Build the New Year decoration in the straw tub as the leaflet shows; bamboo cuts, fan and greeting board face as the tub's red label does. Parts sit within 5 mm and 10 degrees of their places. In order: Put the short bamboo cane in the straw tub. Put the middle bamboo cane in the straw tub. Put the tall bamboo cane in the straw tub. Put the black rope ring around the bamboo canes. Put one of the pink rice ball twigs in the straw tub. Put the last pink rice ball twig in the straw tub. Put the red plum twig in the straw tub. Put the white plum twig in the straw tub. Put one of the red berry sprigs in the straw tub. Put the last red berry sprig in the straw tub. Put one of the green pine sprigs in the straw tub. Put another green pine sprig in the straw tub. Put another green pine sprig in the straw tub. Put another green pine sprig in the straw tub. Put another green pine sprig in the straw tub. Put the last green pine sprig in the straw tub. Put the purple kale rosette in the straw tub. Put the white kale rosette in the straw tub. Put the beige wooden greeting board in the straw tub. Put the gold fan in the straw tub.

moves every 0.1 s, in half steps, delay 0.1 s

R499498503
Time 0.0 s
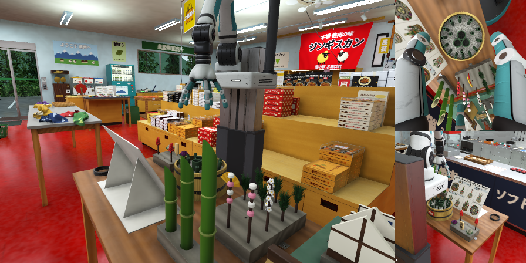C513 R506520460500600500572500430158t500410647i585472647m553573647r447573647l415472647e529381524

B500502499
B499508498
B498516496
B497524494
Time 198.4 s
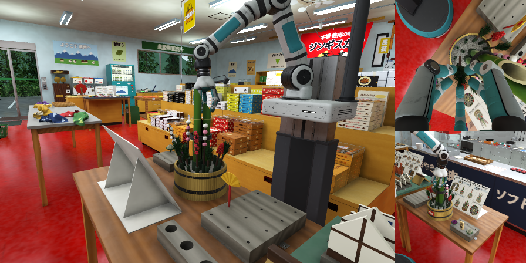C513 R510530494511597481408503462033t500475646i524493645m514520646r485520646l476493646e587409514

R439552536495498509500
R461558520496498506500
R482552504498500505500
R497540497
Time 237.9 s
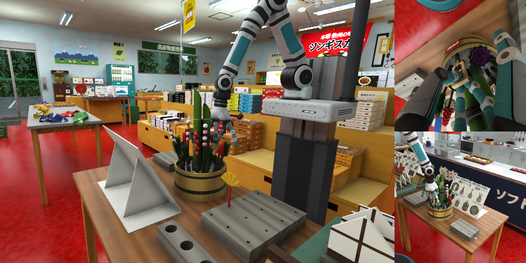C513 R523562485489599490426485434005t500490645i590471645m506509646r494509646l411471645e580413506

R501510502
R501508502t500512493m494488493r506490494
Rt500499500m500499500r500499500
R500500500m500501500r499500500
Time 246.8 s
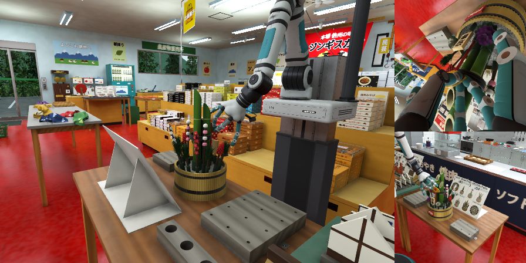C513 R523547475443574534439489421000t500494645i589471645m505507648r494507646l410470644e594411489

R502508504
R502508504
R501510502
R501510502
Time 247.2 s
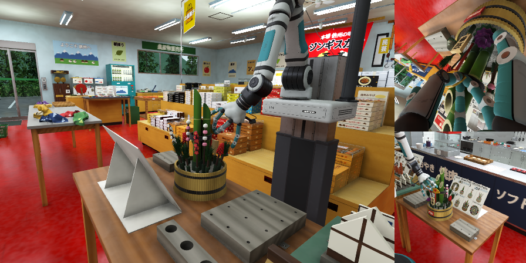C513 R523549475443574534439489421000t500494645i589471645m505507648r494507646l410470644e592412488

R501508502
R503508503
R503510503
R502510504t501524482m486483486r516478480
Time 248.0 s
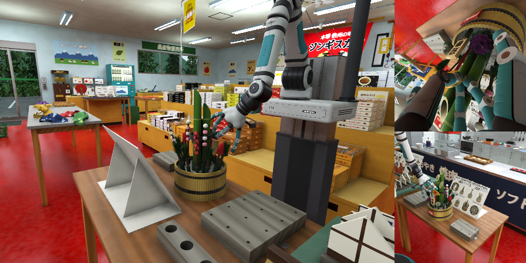C513 R523554474443574534439489421000t500494645i589471645m506507648r494507646l410470644e589415485

R502506504
R501504502
hold
Rt501524482
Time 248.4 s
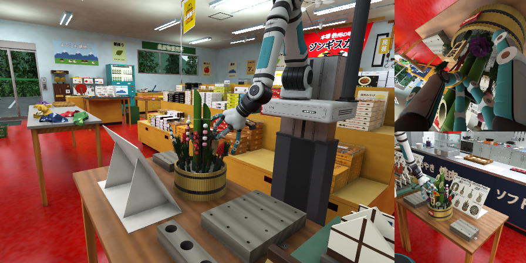C513 R523555474443574534439489421000t500494645i589471645m505507648r494507646l410470644e588416483

Rt501524482r516478479
Rt501524482
R500498504498500501500t501524482m487483486
R499498503496502502500t501524481
R498498501495506504500t501524481
R500498500494508507500t501524481
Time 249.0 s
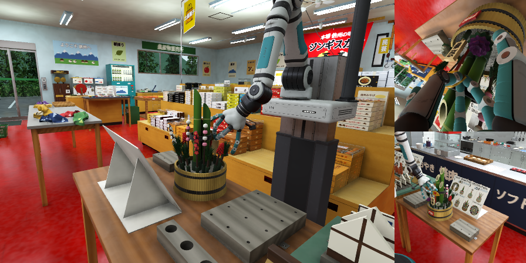C513 R523555474442574534438487422000t500494645i589471645m506507648r495507646l410470644e588415484

R500500500494508507500t502524481
R501500502494508505500t502524482m486484486r516477479
R499498503495508504500t501518487m490487490r513482485
R502498504497506503500t500506496m496496497r505493496
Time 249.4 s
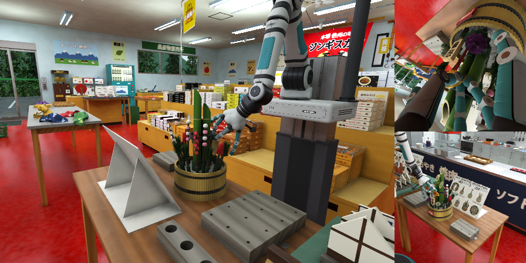C513 R523555474441573534434481427000t500494645i589471645m506507648r495508646l410470644e588416483

Rt500499500m500500499r499500500
R502500504m500501500
R502498504t500500499m500500499r500500499
R508492494t500500499m500500499r500500499
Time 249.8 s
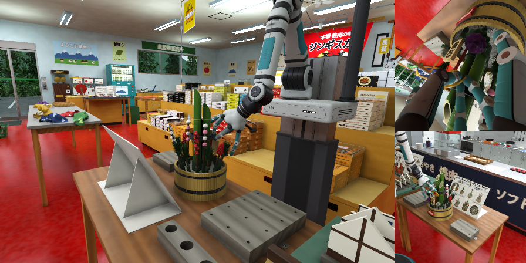C513 R523555474441573535433480428005t500492646i589471645m507509649r493509647l410470644e588416482

R516484486t500499499m501501499r500501499
R521476484t500499500r499501499
R524468485t500499500
R530460484t500495501i509497495m503505500r497503500l491497496
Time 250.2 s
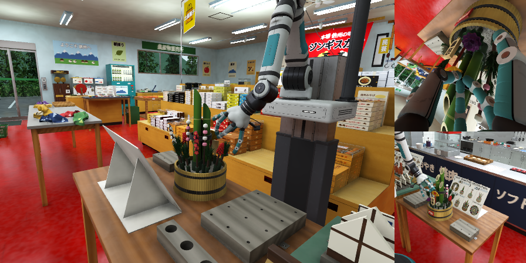C513 R527551471441573535433480428007t500491645i589471645m508510648r493510646l410470644e592414483

R536452484t500490501i516495491m504507499r496506500l484495491
R542436492t500487501i516495491m506509499r494508500l484495490
R548426498t500487501i512496491m506509500r493510501l489497492
R546428504t500488501i509497492m507509500r493510501l491497493
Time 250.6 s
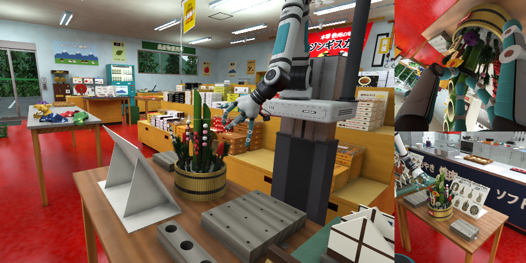C513 R535539468441573535433480428024t500480646i605466636m512516646r488516646l396466636e602409490

R542436505t500489500i504498496m506509500r493510500l493498494
R533452505i508497493r495506500
R524470505m503504500
R511486504r499501500
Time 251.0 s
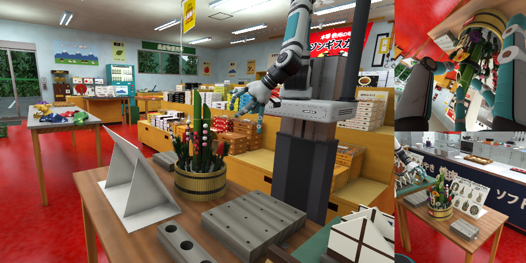C513 R544527468441573534433480428048t500468646i609464633m518525647r481526646l388464630e613404503

R502494504i503499497
hold
hold
hold
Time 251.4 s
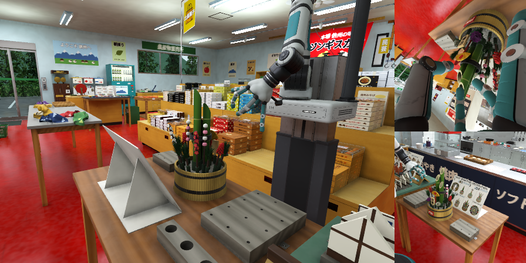C513 R545526468441573535433480428050t500467646i612463630m519526647r481526646l388464630e614403505

hold
hold
hold
hold
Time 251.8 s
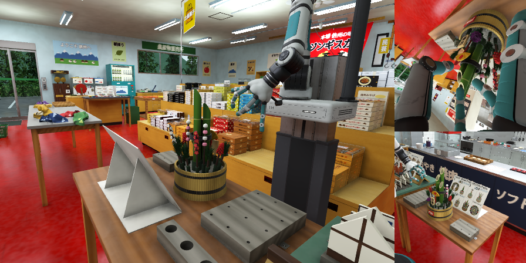C513 R545526468441573535433480428050t500467646i611464631m519527647r481526646l388464630e614403505

hold
hold
hold
hold
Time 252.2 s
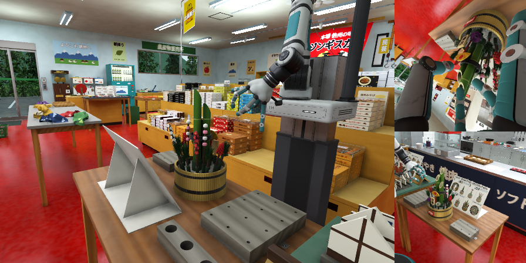C513 R545526468441573535433480428050t500467646i611464631m519527647r481526646l388464630e614403505

done
